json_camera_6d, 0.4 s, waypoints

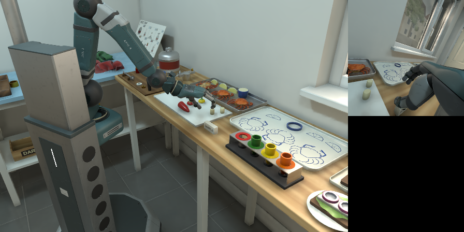R 132 -43 1155, 49 62 62, 83 -11 -55, 46, tips 15 16 124, 24 77 125, 6 77 125. Base. Camera 605, -4 -88 -46
{"arm": {"position": [0.132, -0.043, 1.155], "rotation": [0.271, -0.779, 0.565, 0.829, -0.109, -0.549], "gripper": 0.046, "thumb": [0.015, 0.016, 0.124], "index": [0.024, 0.077, 0.125], "middle": [0.006, 0.077, 0.125]}, "base": [0.000, 0.000, 0.000]}

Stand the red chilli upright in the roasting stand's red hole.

{"arm": {"position": [0.094, -0.060, 1.220], "rotation": [0.017, -0.587, 0.809, 0.964, -0.205, -0.169], "gripper": 0.047, "thumb": [0.015, 0.015, 0.124], "index": [0.024, 0.077, 0.125], "middle": [0.006, 0.077, 0.125]}, "base": [0.000, 0.000, 0.000]}
